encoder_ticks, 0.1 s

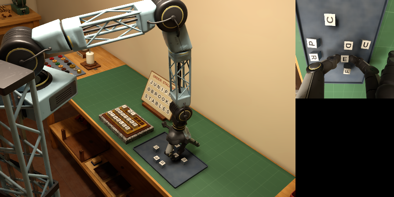R joints 47 72 2 100 -4 6 -21, 486 -436 36, 4 -2 -100, 92 -39 4, 21, tips 0 -23 176, 30 124 157, 0 21 178, -30 125 157. Torso joints 857. Camera -579 -743 1094, 76 34 -56, 44 -90 5
2588,2865,2065,3183,2007,2119,1812,21,0,-23,176,30,124,157,0,21,178,-30,125,157,857

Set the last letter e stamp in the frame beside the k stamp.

2588,2865,2065,3182,2007,2119,1812,6,0,-20,175,30,118,163,0,17,176,-30,118,163,857
